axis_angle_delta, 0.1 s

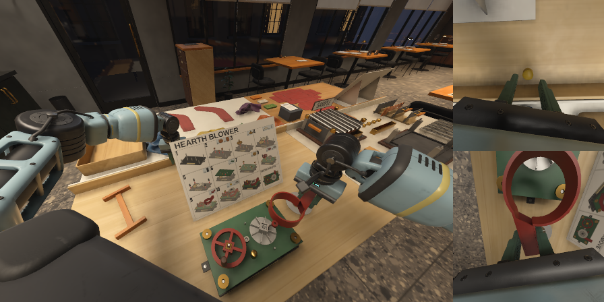R 520 -113 128, 1 0 -100, 41 91 1, 28. L 588 436 51, 0 0 -100, -52 85 0, 40. Base. Camera 183 30 563, 71 27 -65, 36 -93 0

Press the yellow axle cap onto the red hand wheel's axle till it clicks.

right position: -0.6 1.8 0.1; rotation: 0.00 0.00 1.00 9.5; gripper: 0.0
left position: 0.0 0.0 0.0
base: 0.0 0.0 0.0
